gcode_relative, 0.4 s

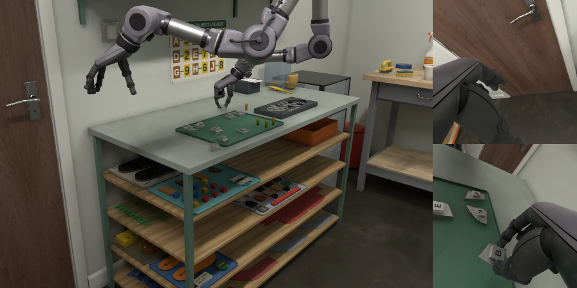R 395 -223 935, 4 4 -100, 92 38 5, 8, tips 15 31 124, 22 63 126, 5 45 63, -12 43 56, -28 40 51. L 592 425 1133, 0 0 -100, -100 0 0, 96, tips 15 12 123, 26 -105 124, 5 -106 125, -16 -106 122, -40 -102 103. Base. Camera 73 1468 1389, 19 -92 -35, -98 -20 1

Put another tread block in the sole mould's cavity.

T1 G91 G1 X-52.5 Y-48.9 Z4.1 A-0.4 B0.1 C-28.0 S0.0
